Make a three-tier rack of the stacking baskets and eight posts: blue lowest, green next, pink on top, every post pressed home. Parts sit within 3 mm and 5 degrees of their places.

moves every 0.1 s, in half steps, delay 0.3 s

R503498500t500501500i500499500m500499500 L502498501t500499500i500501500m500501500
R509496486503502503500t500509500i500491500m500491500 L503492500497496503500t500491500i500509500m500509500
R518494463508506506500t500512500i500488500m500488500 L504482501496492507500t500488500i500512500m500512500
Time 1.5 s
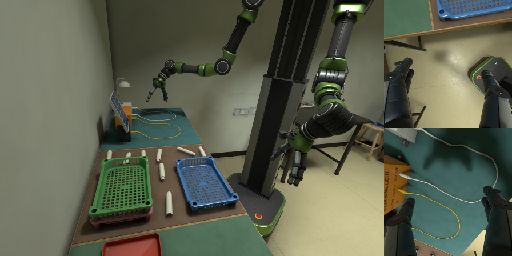C526 R446601570485599501573511568126t500425646i512574647m488574647e551537563 L587600389470595492496507600126t500575645i512426647m488426647e644533452

R531492427514504511500t500511500i500489500m500489500 L504466501494484516500t500489500i500511500m500511500
R542488395520500519500t500510499i500490499m500490499 L506448502494476523500t500489500i500511500m500511500
R551486371521492525500t500511500i500489500m500489500 L507434501493470528500t500489500i500511500m500511500
R556484360523484529500t500511500i500489500m500489500 L507422501493468531500t500489500i500511500m500511500
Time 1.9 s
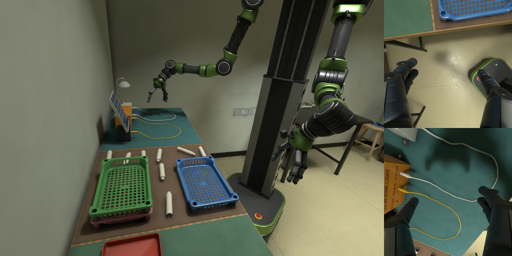C526 R447601567484599503574510567112t500435646i512564647m488564647e553538562 L587599389469595490493508599113t500566646i512436647m488436647e645533453

R559484356520476529500t500512500i500488500m500488500 L507416501496468533500t500489500i500511500m500511500
R560484358519472531500t500511500i500489500m500489500 L506412502499468533500t500489500i500511500m500511500
R560482361516468531500t500511500i500489500m500489500 L504410501502468535500t500489500i500511500m500511500
R563480363514464530500t500511500i500488500m500488500 L504408501505468535500t500489500i500511500m500511500
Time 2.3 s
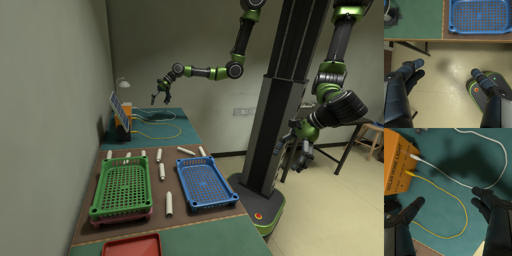C526 R454599547471595514569511571087t500447646i512551647m488551647e567540557 L587588389458589481477510597088t500553646i512448647m488448647e650537460

R569476365511462530500t500512500i500488500m500488500 L504406501508470535500t500489500i500512500m500512500
R577472369510460532500t500504499i500497499m500497499 L504406501510472535500t500497499i500503499m500503499
R588464381507460532500t500513497i500490498m500490498 L504414501510474532500t500487497i500510498m500510498
R598456394505460532500t500503500i500498500m500498500 L504428501510480529500t500498500i500502500m500502500
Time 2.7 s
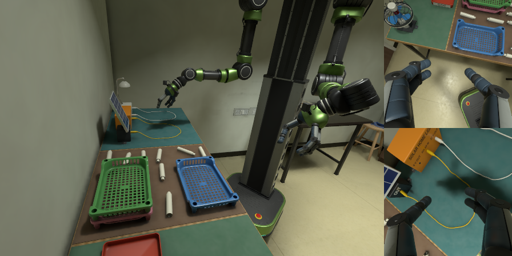C526 R464596525453587516554514583060t500461646i512538647m488538647e580541558 L588574389447580473459503591062t500540646i512461647m488461647e655539467

R608446416501460530500t500511498i500491499m500491499 L504450501508486519500t500489498i500509499m500509499
R618436439500462528500t500499501i500500501m500500501 L503472503505492512500t500501501i500499501m500499501
R623426467498466524500t500497501 Li500500501m500500501
R626420495496472520500i500503501m500503501 Li500498501m500498501
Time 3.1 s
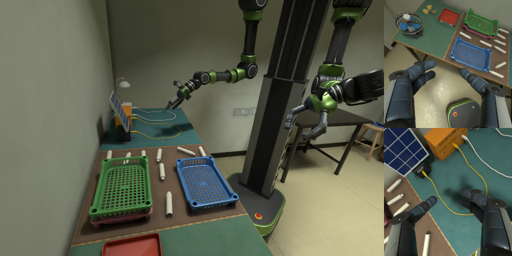C526 R477590507436577508532517593043t500470645i512531646m488530646e589540564 L588561388438572469447491585046t500531645i512469646m488469646e657540471

R614424513497478516500
R595436523497484510500t500499500
R565456522498490506500
R536474516
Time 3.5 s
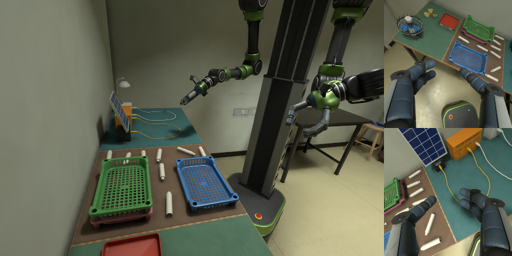C526 R496578501426568495513520597045t500468645i512530647m488530647e600536577 L588559388436570469446487583045t500531645i512469647m488469647e658540472

hold
R505496504
hold
hold
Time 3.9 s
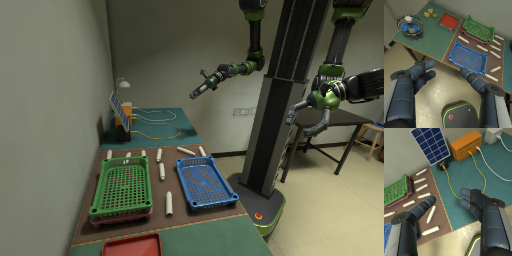C526 R506571504425565490506522597046t500468645i512531647m488531647e608530588 L588559388436570469446487583046t500532645i512469647m488469647e658540472

hold
hold
hold
R502498504 L502498504
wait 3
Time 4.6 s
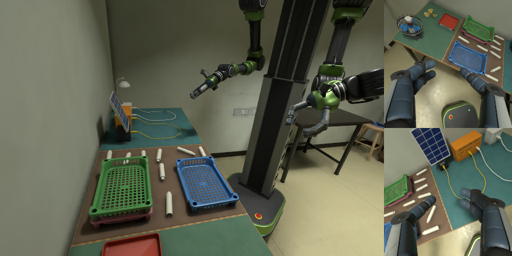C526 R506571504425565490506522597046t500468645i512531647m488531647e608530589 L588559388436570469446487583046t500532645i512469647m488469647e658540472

hold
B506502496
B514506491
B524510485
B533514479
L497504490 B542517474
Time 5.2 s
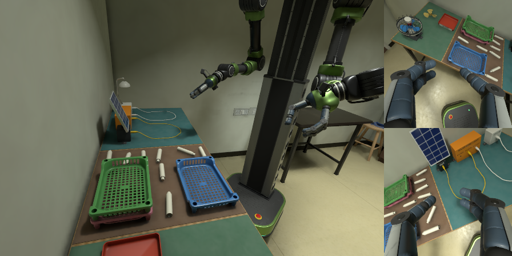C526 R506571504424565491507522597046t500468645i512531647m488531647e608530588 L587558388436570469446488583046t500532645i512469647m488469647e657540471

B548519470
B554521466
B558522464
B560523462
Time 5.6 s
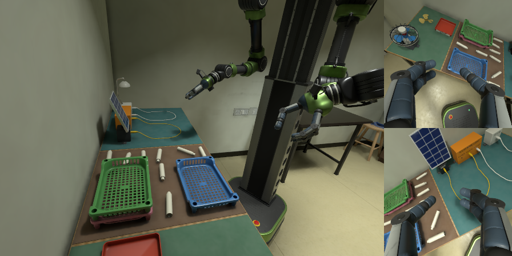C526 R498571497424565496513522597046t500468645i512531647m488531647e607530576 L572558376434570474452487587046t500532645i512469647m488469647e649540456

L499500502 B560523462
B559523462
R501500503 B557522464
B553520467
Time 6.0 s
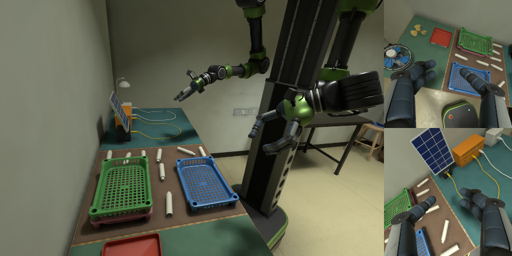C526 R485571486424565504524522595046t500468645i512531647m488531647e602530554 L545559358431570481462487592046t500532645i512469647m488469647e631540430

B548518470
B540516474
B532514479
B523510485
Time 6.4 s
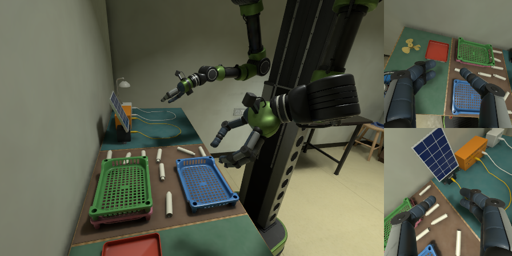C526 R471571478425565512534522592046t500468645i512531647m488531647e595530533 L517559343430570489472487595046t500532645i512469647m488469647e610540406

B514506491
hold
hold
hold
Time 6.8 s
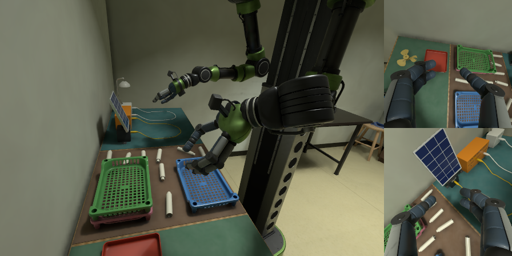C526 R464571474426565517539522589046t500468645i512531647m488531647e590530520 L502559337429570493477487597046t500532645i512469647m488469647e597540393

hold
hold
hold
hold
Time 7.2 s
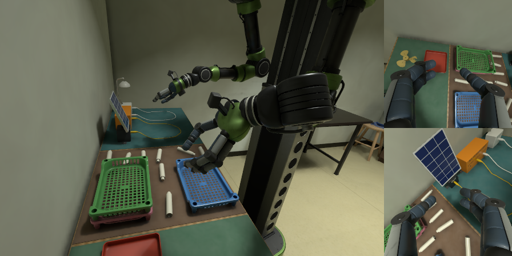C526 R465571475426565517539522589046t500468645i512531647m488531647e590530519 L502558338429570493477487597046t500532645i512469647m488469647e596540392

hold
hold
R508506496498500493500 L512490491505498504500
R508514488497498484500 L519482477511496510500
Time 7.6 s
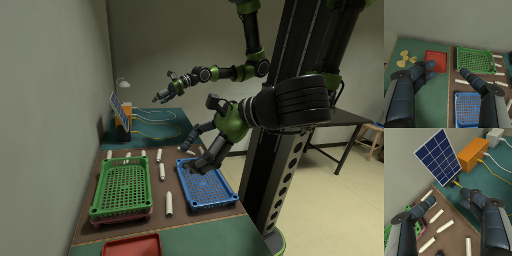C526 R464571474426565517539522589046t500468645i512531647m488531647e589530519 L501559337429570493477487597046t500532645i512469647m488469647e596540392

R514524477495496473500 L530470456517492517500
R521530469492496463500 L540462440524490521500
R528534468489496458500 L545456431527490524500
R535534468490498456500 L549454428529492527500
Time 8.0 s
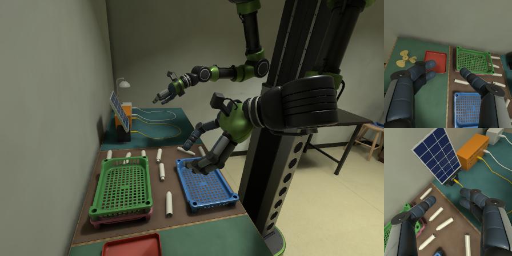C526 R465573473429568516540521589046t500468645i512531647m488531647e589530519 L503557336427569494477484596046t500532645i512469647m488469647e596540392

R542534472489498454500 L551452429528494529500
R547532476489498454500 L549452433528494529500
R552528480489500454500 L542458441525496526500
R557526484489500454500 L533468454520496522500
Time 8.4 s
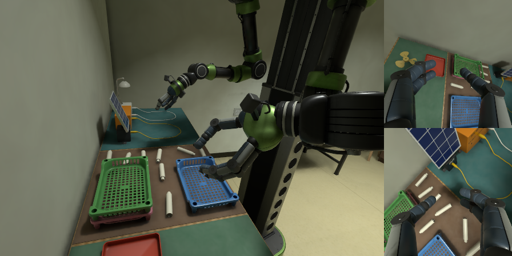C526 R469578468445583511542516589046t500468645i512531647m488531647e585532517 L509551325419559500475467591046t500532645i512469647m488469647e596539387

R563524488489502454500 L521478471
R567522492489502454500 L513488488
R572520495489504454500
R572518500490504456500
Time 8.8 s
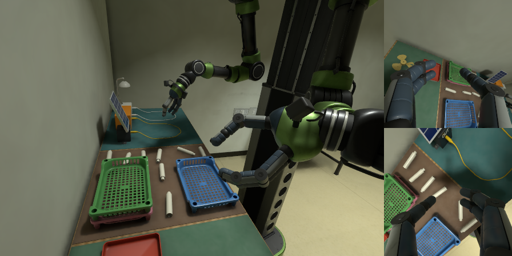C526 R478583464468594506545510588046t500468645i512531647m488531647e582534515 L516544316412547505479452585046t500532645i512469647m488469647e596538380

R567514502491504461500
R556510505492504469500
R537506504495502479500
hold
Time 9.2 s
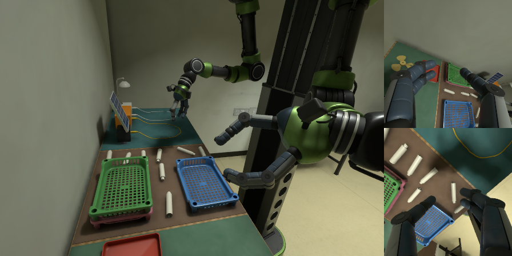C526 R489587464491600501549503587046t500468645i512531647m488531647e581534514 L516543315411545505480450584046t500532645i512469647m488469647e596537379

hold
hold
hold
hold
